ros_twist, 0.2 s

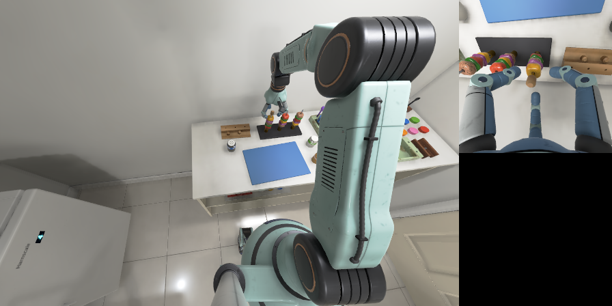R 583 8 171, 6 -8 -99, 38 93 -5, 55, tips 0 -36 146, 30 17 146, -31 18 146. Base. Camera 35 211 731, 49 0 -87, 1 -100 0

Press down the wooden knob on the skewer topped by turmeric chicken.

twist: {linear: {x: 0.002, y: -0.002, z: -0.003}, angular: {x: 0.02, y: 0.02, z: 0.00}}
gripper: {position: 0.056}
thumb: {thumb_x: 0.000, thumb_y: 0.000, thumb_z: 0.000}
index: {index_x: 0.000, index_y: 0.000, index_z: 0.000}
middle: {middle_x: 0.000, middle_y: 0.000, middle_z: 0.000}
cmd_vel: {linear: {x: 0.000, y: 0.000}, angular: {z: 0.00}}
